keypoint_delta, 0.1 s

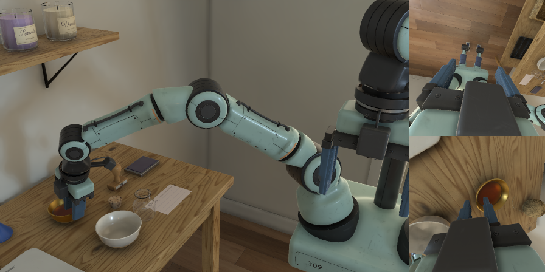R -331 621 828, -21 96 20, -69 -29 67, 30. L 219 316 457, 0 100 0, -87 0 49, 94. Camera 1470, 0 45 89, 100 0 0

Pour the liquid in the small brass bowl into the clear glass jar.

R498512503
